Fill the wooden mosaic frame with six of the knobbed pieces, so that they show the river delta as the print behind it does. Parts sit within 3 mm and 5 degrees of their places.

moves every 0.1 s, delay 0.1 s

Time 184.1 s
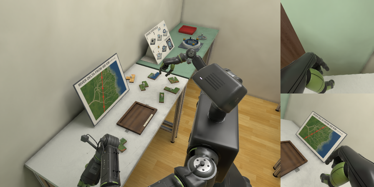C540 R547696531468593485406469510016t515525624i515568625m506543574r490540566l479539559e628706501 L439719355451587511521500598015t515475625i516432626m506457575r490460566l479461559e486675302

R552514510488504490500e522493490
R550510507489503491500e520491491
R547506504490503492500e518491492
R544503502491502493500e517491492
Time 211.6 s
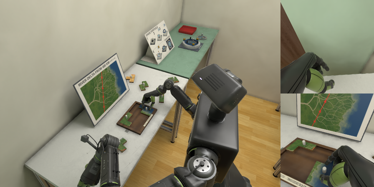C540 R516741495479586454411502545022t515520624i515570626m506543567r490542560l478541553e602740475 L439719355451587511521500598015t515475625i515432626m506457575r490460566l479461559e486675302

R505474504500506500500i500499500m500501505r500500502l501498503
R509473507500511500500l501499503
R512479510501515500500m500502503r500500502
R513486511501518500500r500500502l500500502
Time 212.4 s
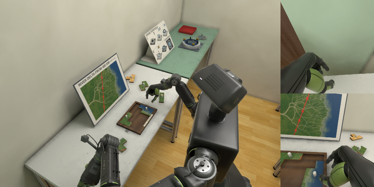C540 R522728502464587466433502574021t516522624i515572625m506544574r490541565l479538559e602740475 L439719355451587511521500598015t515475625i515432626m506457575r490460566l479461559e486675302

R513497511501519499500
R513497511500520499500
R512497512500519499500
R512498512500519499500
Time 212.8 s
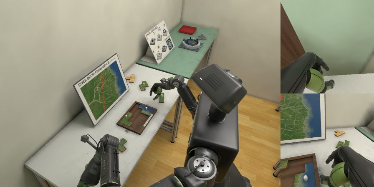C540 R527726507457588478458501591021t516522624i515572625m506544574r490540566l479538559e603741472 L439719355451587511521500598015t515475625i516432626m506457575r490460566l479461559e486675302

R513499512500519499500
R512499511501519499500
R512500511501519499500
R512500511500519499500
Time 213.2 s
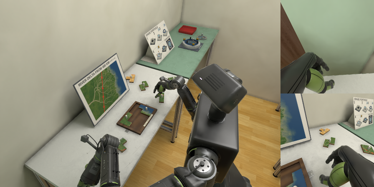C540 R532726513454588492485501599021t516522624i515572625m506544574r490540566l479538559e601742471 L439719355451587511521500598015t515475625i516432626m506457575r490460566l479461559e486675303

R512501512500519499500
R512502512500520499500
R512502512500520499500
R512502511500519499500
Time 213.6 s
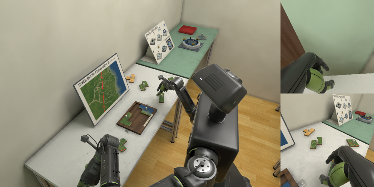C540 R538727520455589508518501598021t516522624i515572625m506544574r490540566l479538559e597743469 L439719355451587511521500598015t515475625i516432626m506457575r490460566l479461559e486675303

R512503512499519499500
R511504512499519500500
R511507511500518500500e495500500
R510512511500517499500e499501498
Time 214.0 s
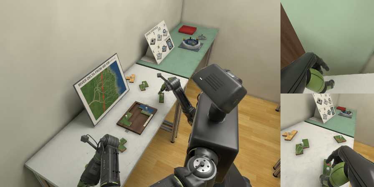C540 R542728525459589518542501591021t516522624i515572625m506544574r490540566l479538559e594743469 L439719355451587511521500598015t515475625i515432626m506457575r490460566l479461559e486675302

R508519509500512499500
R506524506500507499500
R504523503
R502516501
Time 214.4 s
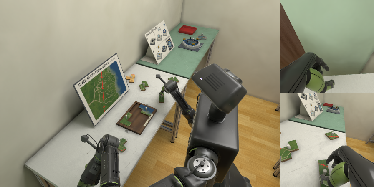C540 R545736529464590525558500582021t516522624i515572625m506544574r490540566l479538559e596744466 L439719355451587511521500598015t515475625i515432626m506457575r490460566l479461559e486675302

R501508500
hold
hold
hold
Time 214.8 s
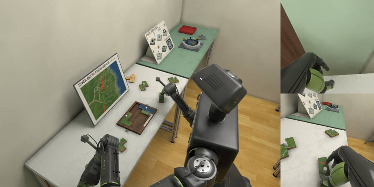C540 R546741529465590526558500581021t516522624i515572625m506544574r490540566l479538559e598745463 L439719355451587511521500598015t515475625i515432626m506457575r490460566l479461559e486675302

R501501499t500505500i500495500
R500502499
R500502499t499505500i500495500
R501500499t499505500i500494500
Rt499504500i500495500
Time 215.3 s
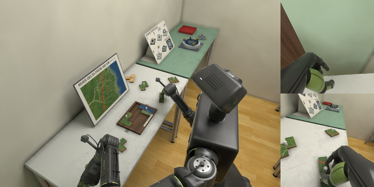C540 R546742529465590526558500581014t516526624i515567626m506544574r490540566l479538559e598745462 L439719355451587511521500598015t515475625i516432626m506457575r490460566l479461559e486675302

Rt500505500i500494500
Rt500504500i500494500
Rt500505500i500494500
Rt500505500i501494500
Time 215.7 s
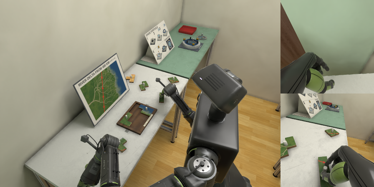C540 R546742529465590526558500581006t515532625i515561626m506544574r490540566l479538559e598745462 L439719355451587511521500598015t515475625i516432626m506457575r490460566l479461559e486675302

Rt500505500i500497500
Rt500504498i501495498
Rt501507497i502491496m500500497r500500497l501501498
hold
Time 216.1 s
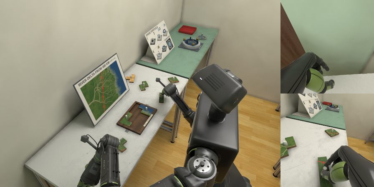C540 R546742529465590526558500581002t515534625i516559626m506544574r490540566l479538559e598745462 L439719355451587511521500598015t515475625i515432626m506457575r490460566l479461559e486675302

Rt501509498i501491498m500500497r500500497l501500497
R501497500m500500497r500500497l500500497
R501489500m500500497r500500497
R501479499500499501500e493496513
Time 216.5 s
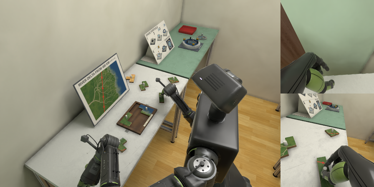C540 R546742529465590526558500581002t515534624i516557626m506544571r490540562l479539556e598745462 L439719355451587511521500598015t515475625i515432626m506457575r490460566l479461559e486675303

R499470497500496501500m500500497r500500497l500501498e491493519
R497465495500491500500
R495472492500486500500
R493482489500483500500m500500497r500501499l500501499
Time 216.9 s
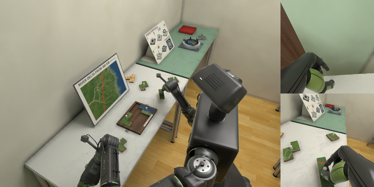C540 R545730528462590523553500585002t515534625i516557626m507544567r490540559l479540554e594743469 L439719355451587511521500598015t515475625i516432626m506457575r490460566l479461559e486675302

R492490488500481500500
R492494488501481500500
R492496488501481500500r499501499
R492497488500481501500
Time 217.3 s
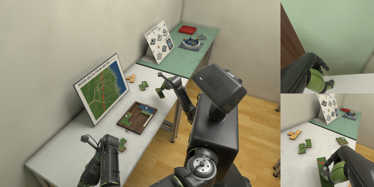C540 R541725522458590512528500596002t515534625i516557626m507544564r490541558l478541553e596742471 L439719355451587511521500598015t515475625i515432626m506457575r490460566l479461559e486675302

R491496488500481501500
R491496488500481500500
R491497488501481500500e508498504
R492497488500481501500
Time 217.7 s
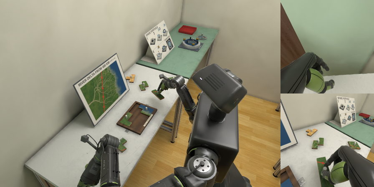C540 R536724517456590499500500600002t515534625i516557626m507544564r490542558l478541553e598742471 L439719355451587511521500598015t515475625i516432626m506457575r490460566l479461559e486675302

R492497488500481501500
R491497488500481500500
R491498488500481500500
R491498488500481501500
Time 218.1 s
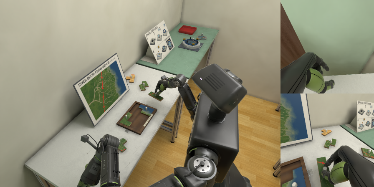C540 R532724511457590487471501596002t515534625i516557626m507544564r490542558l478541553e600741473 L439719355451587511521500598015t515475625i515432626m506457575r490460566l479461559e486675302

R492498487500481501500
R492498486500481500500
R492498487500481500500
R491498487500481501500
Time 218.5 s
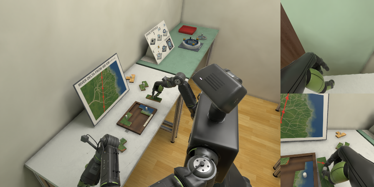C540 R528723506463589475445501584002t515534625i516557626m507544564r490542558l478541553e601740475 L439719355451587511521500598015t515475625i515432626m506457575r490460566l479461559e486675303

R491499486500481501500
R491499486500481500500
R491499486500481500500e506491515
R492500485500481500500e508489517
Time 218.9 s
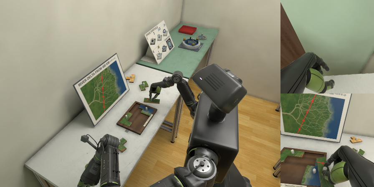C540 R524723499471589465424501565002t515534625i516557626m507544564r490542558l478541553e600738479 L439719355451587511521500598015t515475625i515432626m506457575r490460566l479461559e486675302

R492500485500481500500
R491500485500481501500
R491500485500481501500t502508498
R492500484500481500500
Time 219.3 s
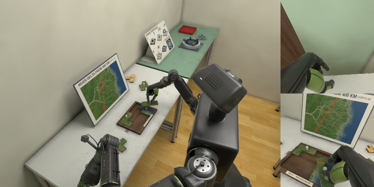C540 R521724493482589458409501540002t515534625i516557626m507544564r490542558l478541553e600734485 L439719355451587511521500598015t515475625i516432626m506457575r490460566l479461559e486675302

R492500484500481500500
R492501484500481500500
R492501483500481500500
R492501483500481500500e493489514
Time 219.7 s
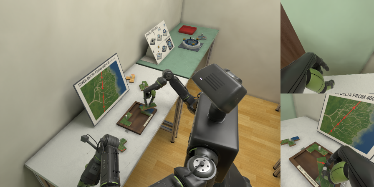C540 R517724486495589454401501513002t515534625i516557626m507544564r490542558l478541553e596732489 L439719355451587511521500598015t515475625i516432626m506457575r490460566l479461559e486675302

R492501483500481500500e492488514
R492501483500481500500
R492502483500481500500
R492502483500481501500e483492506
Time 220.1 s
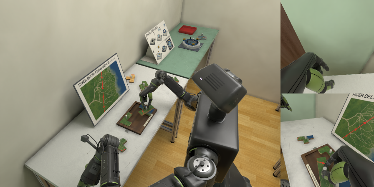C540 R514725479509588454401501484002t515534625i516557626m507544564r490542558l478541553e591728493 L439719355451587511521500598015t515475625i515432626m506457575r490460566l479461559e486675302

R492504483500482501500e487490509
R493507484500484500500e487493505
R495513487500488500500
R496517490500493500500
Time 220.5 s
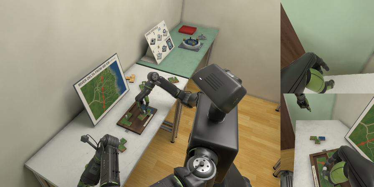C540 R511728472521588458409501458002t515534625i516557626m507544564r490542558l478541553e584724496 L439719355451587511521500598015t515475625i515432626m506457575r490460566l479461559e486675302

R498517494500497500500
R500513498
R501507500
hold
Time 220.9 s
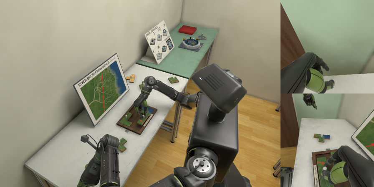C540 R509735470524588459412501452002t515534625i516557626m507544564r490542558l478541553e583726494 L439719355451587511521500598015t515475625i515432626m506457575r490460566l479461559e486675302

hold
hold
R500500500
R499502501499499500500
R499505501
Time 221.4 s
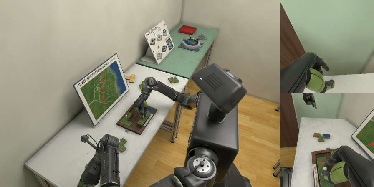C540 R509736470524588459412501452002t515534625i516557626m507544564r490542558l478541553e584726494 L439719355451587511521500598015t515475625i515432626m506457575r490460566l479461559e486675302

R500506500
R501506500
R502505500
R503503500
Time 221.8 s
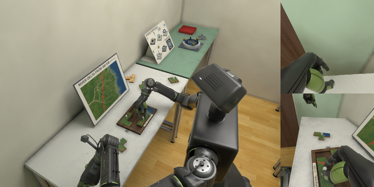C540 R509739470524588458413501451002t515534625i516557626m507544564r490542558l478541553e584727493 L439719355451587511521500598015t515475625i515432626m506457575r490460566l479461559e486675302

R504502500
R504501500
R502501500
hold
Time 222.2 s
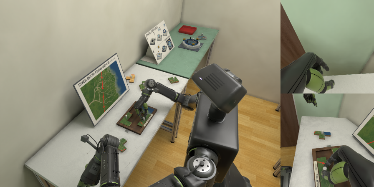C540 R510740470524588458413500451002t515534625i516557626m507544564r490542558l478541553e585727493 L439719355451587511521500598015t515475625i516432626m506457575r490460566l479461559e486675302

R501500500
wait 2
Rt501506498i501493498
R501500500t500502499i500498499
Rt500499500i500501500
Rt500497500i500503500
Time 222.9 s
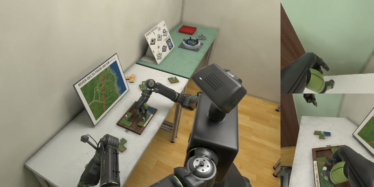C540 R510740470524588458413500451003t515533625i516558626m507544564r490542558l478541553e585728493 L439719355451587511521500598015t515475625i516432626m506457575r490460566l479461559e486675302

Rt500495500i499505500
Rt500486500i499516499m500499504r500500502l501499502
R501498499t500491500i499513499m500500504l500499504
R501489499i500509500m500500504r500499506
R501480501500502500500i500501500m500500506l500500503
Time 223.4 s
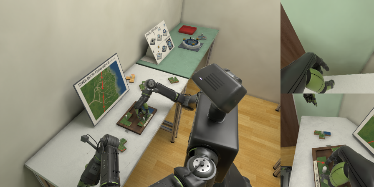C540 R510740471524588458413501451020t515522625i515570626m507543567r490542559l478540554e585728493 L439719355451587511521500598015t515475625i515432626m506457575r490460566l479461559e486675302

R502475506500507500500r500499505
R502475512499511500500m500500505l501500502
R502482517499515500500
R502490519499518500500r500500501
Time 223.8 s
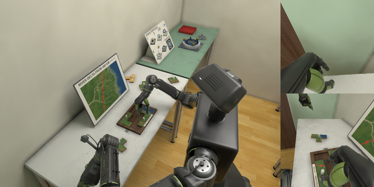C540 R510731473520588456409501459021t515522625i515572626m507543573r490540565l478540557e586725495 L439719355451587511521500598015t515475625i515432626m506457575r490460566l479461559e486675302

R503494520500519500500l500499501
R503496520500519501500e516504498
R503497520500519501500e515505496
R503497519499519500500l501500501
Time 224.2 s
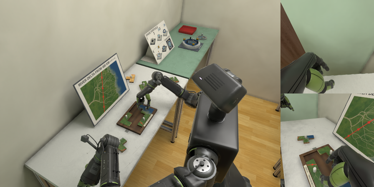C540 R510728482507588452401500486021t515522625i515572626m507544574r490540566l478539559e593725496 L439719355451587511521500598015t515475625i516432626m506457575r490460566l479461559e486675302

R502496519500519500500
R502497519500519500500
R503497519500519500500
R503497519499519500500
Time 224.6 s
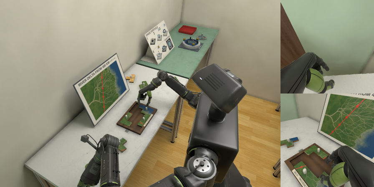C540 R511728490493588452401500514021t515522625i515572626m507544574r490540566l479539560e598727495 L439719355451587511521500598015t515475625i515432626m506457575r490460566l479461559e486675302

R503498519500519500500
R502498518500519500500
R502497518500519500500
R502497518500519500500
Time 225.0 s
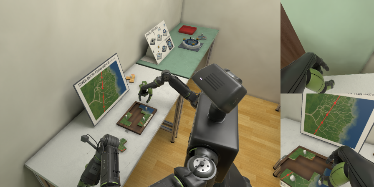C540 R511727499480587456409500542021t515522625i515572626m507544574r490540566l479539560e602728493 L439719355451587511521500598015t515475625i515432626m506457575r490460566l479461559e486675302

R502497518500519501500
R502498518500519501500
R502498518500519500500
R502498518500519500500
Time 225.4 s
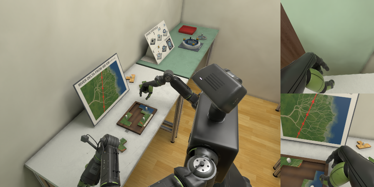C540 R511726507468587463425500566021t515522625i515572626m507544574r490540566l479539560e603730491 L439719355451587511521500598015t515475625i515432626m506457575r490460566l479461559e486675302

R502499518500519500500
R502499518500519500500
R502499517500519500500
R501498517500519500500
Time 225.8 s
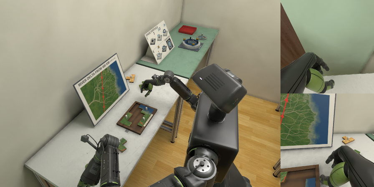C540 R511726516459587474447500585021t515522625i515572626m507544574r490540566l479539560e602731489 L439719355451587511521500598015t515475625i515432626m506457575r490460566l479461559e486675302

R501499518500519500500
R501500518500519500500
R501500518500519500500
R501499517500519500500
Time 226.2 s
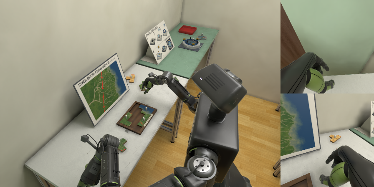C540 R512726524453587487473500596021t515522625i515572626m507544574r490540566l479539560e598732488 L439719355451587511521500598015t515475625i515432626m506457575r490460566l479461559e486675302

R501499517500519500500
R501500517500519500500
R501500518500519500500
R501500518500519500500
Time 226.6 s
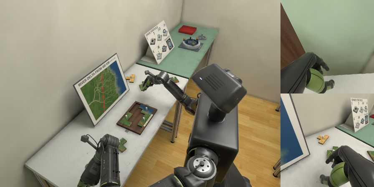C540 R512727532451587501501500600021t515522625i515572626m507544574r490540566l479539560e591732488 L439719355451587511521500598015t515475625i516432626m506457575r490460566l479461559e486675302

R501500518500519500500
R500501518500519500500
R500501518500519500500
R500501518500519500500
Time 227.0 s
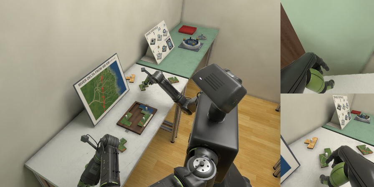C540 R512727541454587514529500596021t515522625i515572626m507544574r490540566l479539560e583732488 L439719355451587511521500598015t515475625i516432626m506457575r490460566l479461559e486675302

R500501518500519501500
R501501518500519501500e480491503
R500501518500519500500e480489504
R500501518500520500500
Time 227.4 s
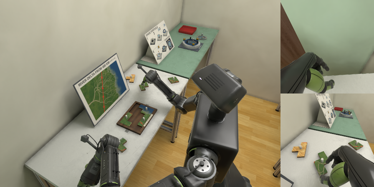C540 R512728549459587527555500583021t515522625i515572626m507544574r490540566l479539560e574729488 L439719355451587511521500598015t515475625i515432626m506457575r490460566l479461559e486675302

R500501518500519500500
R500502518500519500500
R500505518500518500500
R499510516500516500500
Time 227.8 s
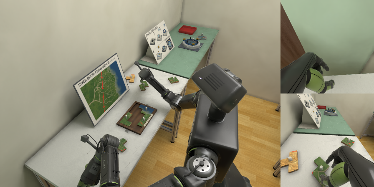C540 R512729558469587538577500564021t515522625i515572626m507544574r490540566l479539560e565724489 L439719355451587511521500598015t515475625i515432626m506457575r490460566l479461559e486675302

R500517513500511500500
R500523509500506500500
R501522504500503501500
R501516501
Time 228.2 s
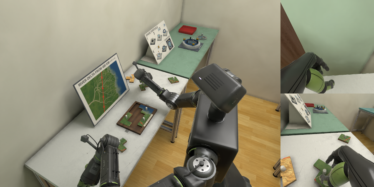C540 R512737564477587542587499550021t515522625i515572626m507544574r490540566l479539560e559721489 L439719355451587511521500598015t515475625i515432626m506457575r490460566l479461559e486675302

R501508499
hold
hold
hold
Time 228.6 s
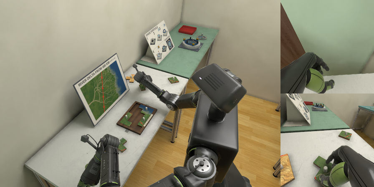C540 R512742564476587543587500549021t515522625i515572626m507544574r490540566l479539560e560722488 L439719355451587511521500598015t515475625i516432626m506457575r490460566l479461559e486675302

hold
hold
R501498500
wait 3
R502500499t500506500i500494500
R503502499
R502502499t500506500i500494500
Rt500505500i500494500
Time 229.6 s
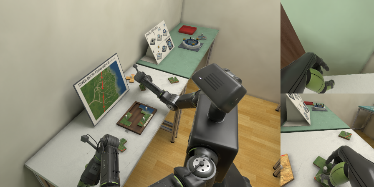C540 R512742564476587543587500549015t515526625i515568626m507544574r490540566l479539560e560722488 L439719355451587511521500598015t515475625i516432626m506457575r490460566l479461559e486675302

Rt500505500i501494500
Rt500505500i501494500
Rt500505500i501494500
Rt500505500i501494500
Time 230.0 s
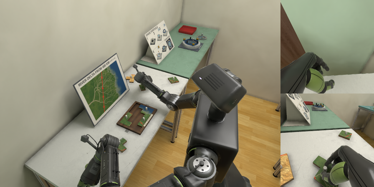C540 R512742564476587543587500549006t515532625i516561626m507544574r490540566l479539560e560722488 L439719355451587511521500598015t515475625i516432626m506457575r490460566l479461559e486675302

Rt500505500i500495500
Rt500504498i500495498
Rt500508497i501491496m500500497r500500497l500500498
hold
